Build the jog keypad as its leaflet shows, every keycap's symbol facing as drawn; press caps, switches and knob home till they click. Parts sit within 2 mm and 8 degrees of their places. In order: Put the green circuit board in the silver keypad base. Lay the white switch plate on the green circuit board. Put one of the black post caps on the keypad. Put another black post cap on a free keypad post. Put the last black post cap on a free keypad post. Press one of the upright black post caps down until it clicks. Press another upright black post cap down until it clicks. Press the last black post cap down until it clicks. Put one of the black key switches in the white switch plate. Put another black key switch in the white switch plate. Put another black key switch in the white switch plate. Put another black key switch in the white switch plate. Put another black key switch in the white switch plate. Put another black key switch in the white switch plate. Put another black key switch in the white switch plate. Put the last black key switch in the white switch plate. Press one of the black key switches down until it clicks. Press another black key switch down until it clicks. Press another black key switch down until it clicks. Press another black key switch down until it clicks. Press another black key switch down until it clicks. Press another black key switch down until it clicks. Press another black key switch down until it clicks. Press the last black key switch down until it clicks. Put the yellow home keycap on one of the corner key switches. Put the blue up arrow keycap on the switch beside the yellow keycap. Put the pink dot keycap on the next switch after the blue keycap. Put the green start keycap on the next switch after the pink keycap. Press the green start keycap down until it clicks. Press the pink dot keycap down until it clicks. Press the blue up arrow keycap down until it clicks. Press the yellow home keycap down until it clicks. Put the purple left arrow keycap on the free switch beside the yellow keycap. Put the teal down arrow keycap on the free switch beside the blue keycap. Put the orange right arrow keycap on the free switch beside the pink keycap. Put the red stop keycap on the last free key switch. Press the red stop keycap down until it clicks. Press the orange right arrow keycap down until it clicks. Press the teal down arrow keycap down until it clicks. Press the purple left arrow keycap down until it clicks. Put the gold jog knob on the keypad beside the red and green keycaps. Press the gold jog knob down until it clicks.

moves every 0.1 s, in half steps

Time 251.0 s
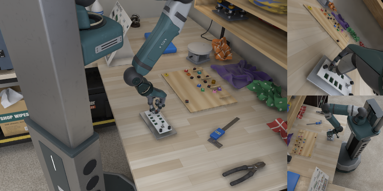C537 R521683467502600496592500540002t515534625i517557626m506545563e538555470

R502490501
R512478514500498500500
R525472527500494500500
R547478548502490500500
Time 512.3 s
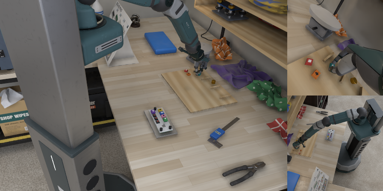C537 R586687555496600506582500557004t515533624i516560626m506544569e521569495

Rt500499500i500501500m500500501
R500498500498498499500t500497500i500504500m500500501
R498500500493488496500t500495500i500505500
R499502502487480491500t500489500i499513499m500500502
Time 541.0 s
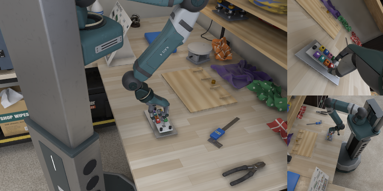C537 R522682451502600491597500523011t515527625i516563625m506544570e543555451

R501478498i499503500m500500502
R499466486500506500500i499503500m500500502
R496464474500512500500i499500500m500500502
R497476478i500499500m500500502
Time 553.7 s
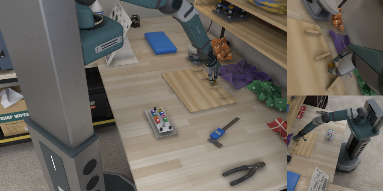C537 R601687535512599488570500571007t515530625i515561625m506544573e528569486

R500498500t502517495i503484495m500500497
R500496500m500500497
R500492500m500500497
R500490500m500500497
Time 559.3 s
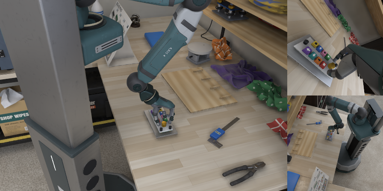C537 R528682446505599484597500526021t515521624i516572625m506542567e543553445

R500494500t500501500m500501506
R500484500m500501504
R500474492500504500500t500501500
R499466480500508500500
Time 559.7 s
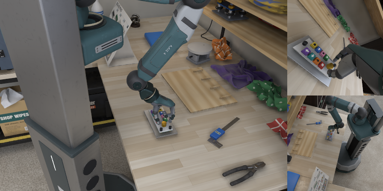C537 R528679445504599484597500525020t515522624i515572625m506543573e544550444

R498470476500510500500m500500501
R500484484
hold
hold
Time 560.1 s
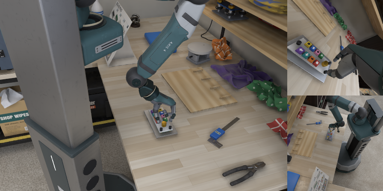C537 R528675442504599484598500521020t515522624i515572625m506543574e544547441

hold
Rt500505500i500495500
hold
Ri500495500
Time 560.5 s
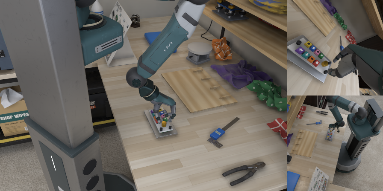C537 R528675442504599484598500521014t515526624i515568625m506543574e544547441

Rt500504500i500495500
Rt500504500i500495500
Rt500504500i500495500
Rt500504500i500495500
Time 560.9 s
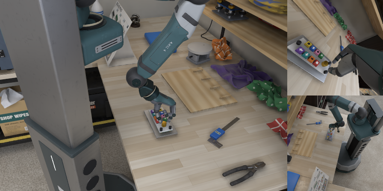C537 R528675442504599484598500521007t515530624i515563626m506543574e544547441

Rt500504500i501495500
Rt500504500i501495500
Rt500504500i501495500
Rt500504500
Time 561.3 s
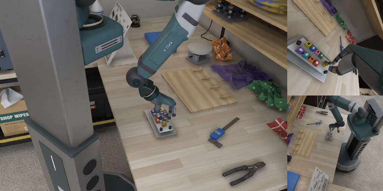C537 R528675442504599484598500521000t516535624i516557626m506543574e544547441

Rt500501500
Rt500506498i501493498m500500499
Rt499502500i499500500m500501500
R499502502506506501500t500504499i500496499
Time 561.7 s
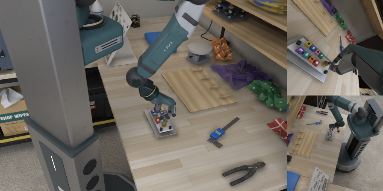C537 R528675442504599484598500521000t515539624i516553625m506544574e544547441

R500506508515518502500t501507498i501493497m500500497
R501510512521526503500t500499500i500502500m500500501
R503510512523528503500
R500512510517522502500m500500502
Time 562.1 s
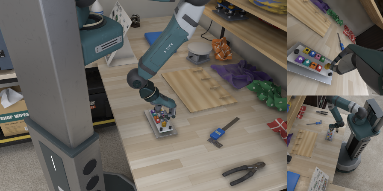C537 R528677445500600498600500503000t515539624i516555625m506544574e544548441

R499518506t500499501
R499522502
R500520500500502500500
R498520500
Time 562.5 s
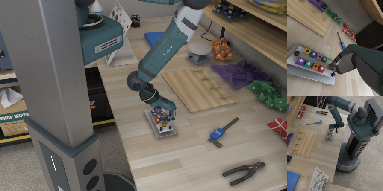C537 R528680445500600500600500500000t515538624i516555625m506544574e544550442

R498524500t500505498i500497499m500500499
R498528500t501509497i501493498m500500497
Rt501510496i501491497
Rt502514496i502488496m500500497
Rt502515495m500500497
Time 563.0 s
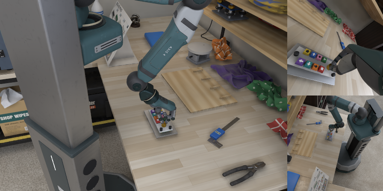C537 R528680445501600500600499500000t515537624i516555625m506544571e544551442

Rt502516495i503487495m500500497
R498518500t502515495i502488495m500500497
R498504500t502514495m500500497
R498490500t501513496i501489496m500500497
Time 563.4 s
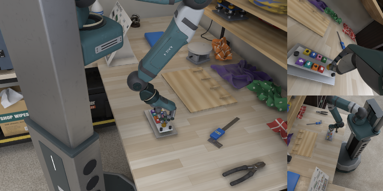C537 R528679445500600500600500500000t515538624i516555625m506544567e544550442

R498476500t501512496i501490496m500500497
R487472481494498499500t501509497i501494498m500500497
R469482450483498498500t500497501i499504502m500499508
R461492431477498499500
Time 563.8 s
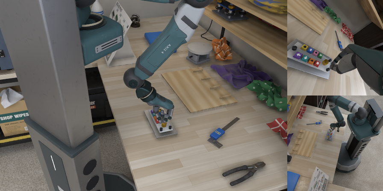C537 R524675439500600493600500501000t515540624i516554625m507543569e544548437

R461496433480500501500
R471496449484500500500
R482498469490500500500
R492500483494500499500
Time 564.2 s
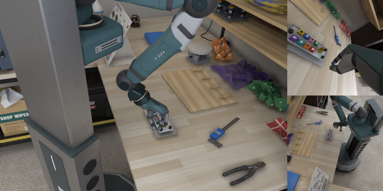C537 R519674430500599483600500501000t515539624i516556626m506543574e542551424

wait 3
R500500500
hold
hold
R515488492500502500500t500488500i499511500
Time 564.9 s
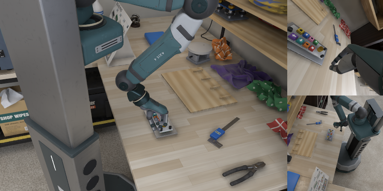C537 R518674429500598482600500501000t515539624i516556626m506543574e542551423

R529476483500506500500t500476500i499523500
R539468476500508500500t500466500i498533500
R541466473500506500500t500462500i499538499
R536470477500506500500t500470498i500530497
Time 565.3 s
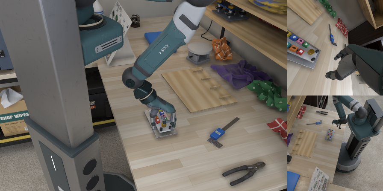C537 R525669425500598483600500497044t515506625i514588627m507543574e541540420

R526476481t500482498
R516488490t500493498
R505496497
hold
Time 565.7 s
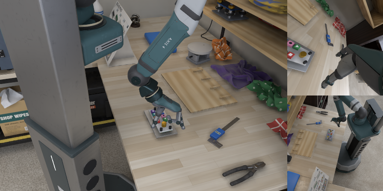C537 R529666423499598483600500495068t515489623i515601625m507543574e540534418

hold
Rt500499500
hold
hold
Ri501504499m500500501
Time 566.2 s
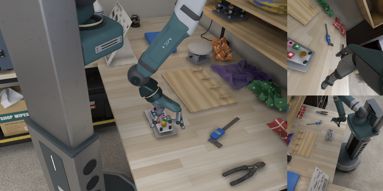C537 R529666423499598483600500495070t515487623i515601625m507543574e540535418

Ri502504499m499501512
Ri504504499m498511532
Ri505502500m498540547
Rm498560538
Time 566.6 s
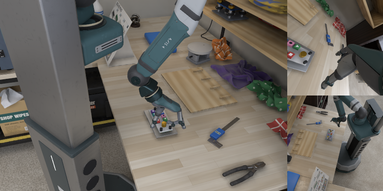C537 R529666423500598482600500495076t515488623i519605624m505553606e540535418

Rm499553520
Rm500526503
Rm500510499
hold
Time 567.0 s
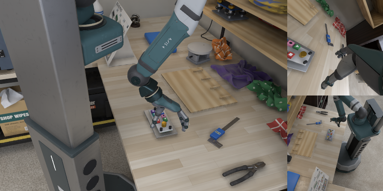C537 R529666423500598482600500495096t515488623i521606624m504603625e540535418

hold
hold
hold
hold
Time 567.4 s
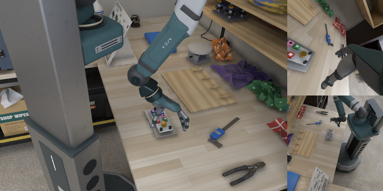C537 R529666423500598482600500495096t515488623i521606624m504606625e540535418

hold
hold
hold
hold
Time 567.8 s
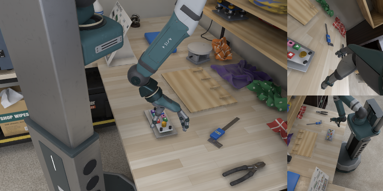C537 R529666423500598482600500495096t515488623i521606624m504606625e540535418

hold
hold
hold
hold
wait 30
done
